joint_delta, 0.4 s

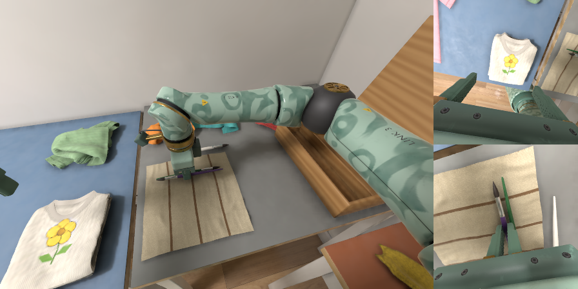R joints 100 14 -90 94 -130 108 -43, 502 -7 26, 0 0 -100, 100 -2 0, 9. L joints 3 129 25 123 154 -91 69, 414 304 206, 0 0 -100, 0 -100 0, 110. Torso joints 193. Base. Head -14 46. Camera 212 -20 426, 68 -17 -72, -25 -97 0

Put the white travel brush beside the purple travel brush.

R501500500499500500500515 B500500500 E501500
